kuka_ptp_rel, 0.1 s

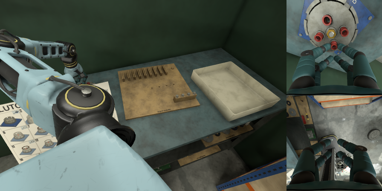R joints 93 64 -82 113 -85 99 -23, 434 -258 274, 0 0 -100, -30 -96 0, 15, tips 19 -16 131, 19 15 131, -19 16 131, -19 -16 131. L joints 70 123 -107 76 -76 56 148, 72 743 106, -5 12 -99, -95 -32 1, 14, tips 18 15 131, 19 -16 130, -19 -9 131, -19 7 131. Torso joints 741. Base. Head 58 49. Camera 92 68 639, 34 56 -75, 85 -52 0

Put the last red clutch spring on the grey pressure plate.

L: PTP_REL {A1 -1.00, A2 0.73, A3 2.02, A4 2.04, A5 -0.64, A6 1.05, A7 -2.19}
L: GRIP(17.7)
L: SET_thumb({thumb_x 0.0, thumb_y 0.9, thumb_z 0.1})
L: SET_middle({middle_x 0.0, middle_y -2.5, middle_z 0.0})
L: SET_ring({ring_x 0.0, ring_y 3.5, ring_z 0.0})
